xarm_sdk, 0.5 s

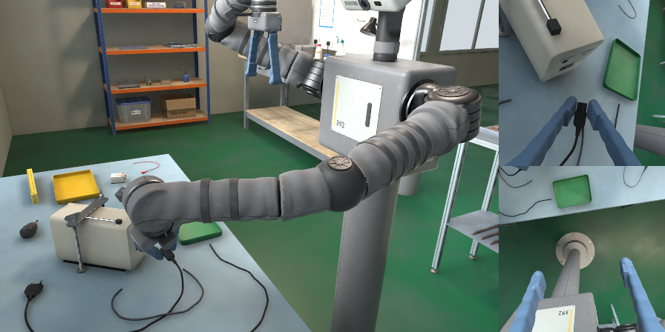R 307 -147 409, 0 0 -100, 0 -100 0, 124. L 652 30 68, -21 -59 -78, -92 -16 36, 18. Camera 830 810 591, -42 -83 -38, -89 45 1
right.set_servo_cartesian([306.8, -147.4, 408.7, -179.9, 0.0, -0.1])
right.set_gripper_position(850)
left.set_servo_cartesian([651.9, 30.5, 68.4, 155.3, -30.3, -67.0])
left.set_gripper_position(124)

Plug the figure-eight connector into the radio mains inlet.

right.set_servo_cartesian([368.0, -119.6, 378.4, -167.6, -0.8, -4.7])
right.set_gripper_position(576)
left.set_servo_cartesian([661.3, 47.9, 89.9, 133.1, -30.5, -38.4])
left.set_gripper_position(0)
